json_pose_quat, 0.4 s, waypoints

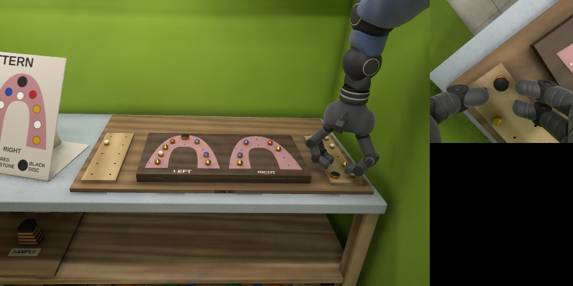R 796 -458 44, 0 -1 -100, 26 96 0, 31, tips 0 -27 158, 15 26 160, -15 26 160. Base. Camera 10 -442 484, 82 33 -47, 39 -92 4
{"arm": {"position": [0.796, -0.458, 0.044], "rotation": [0.002, 0.133, 0.991, -0.003], "gripper": 0.031, "thumb": [0.000, -0.027, 0.158], "index": [0.015, 0.026, 0.160], "middle": [-0.015, 0.026, 0.160]}, "base": [0.000, 0.000, 0.000]}

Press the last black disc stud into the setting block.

{"arm": {"position": [0.796, -0.458, 0.028], "gripper": 0.018, "thumb": [0.000, -0.022, 0.158], "index": [0.015, 0.017, 0.160], "middle": [-0.015, 0.019, 0.160]}}
